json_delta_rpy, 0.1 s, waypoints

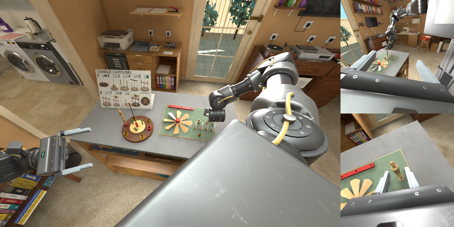R 337 -595 140, 36 -60 -71, -86 -52 0, 40. L 427 54 369, -37 -93 -7, -88 37 -29, 110. Base. Head -39 50. Camera 110 -49 757, 50 -41 -76, -64 -77 0

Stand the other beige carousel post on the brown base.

{"right": {"position": {"x": 4.1, "y": -6.1, "z": -19.2}, "rotation": {"roll": 0.3, "pitch": -0.2, "yaw": 0.7}}, "left": {"position": {"x": 0.1, "y": 0.1, "z": 0.0}}, "head": {"pan": 0.2, "tilt": 0.0}}
